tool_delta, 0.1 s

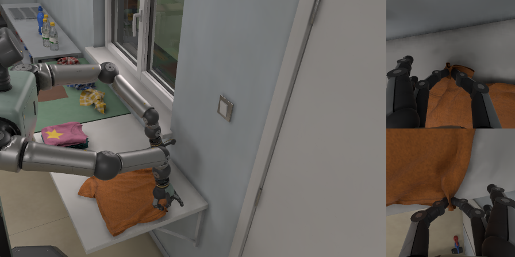R 24 1239 1206, 12 99 8, 87 -15 48, 0, tips 0 -11 145, 23 77 145, 0 7 147, -23 77 145. L -7 1220 1484, 25 96 15, 34 6 -94, 0, tips 0 9 145, 23 -79 145, 0 -9 146, -23 -77 145. Base. Camera 2049, 7 55 83, 99 -12 0

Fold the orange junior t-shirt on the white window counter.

R489511500496500501500t500525486i500500500m500462473r500500500 L500493498501504495500t500474485i500500500m500538474r500500500 B500500500
